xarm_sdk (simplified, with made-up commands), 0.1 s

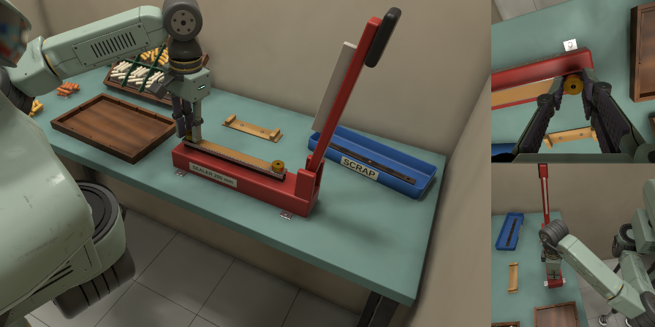R 555 184 94, 0 0 -100, -7 100 0, 25. Base. Camera 157 -396 577, 54 55 -64, 73 -68 3
arm.set_servo_cartesian([555.2, 184.0, 94.2, -179.8, -0.2, -175.9])
arm.set_gripper_position(174)
base.move(0.0, 0.0, 0.0)

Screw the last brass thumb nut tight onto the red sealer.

arm.set_servo_cartesian([555.2, 184.0, 94.2, -179.8, -0.2, -181.9])
arm.set_gripper_position(275)
base.move(0.1, 0.0, 0.0)
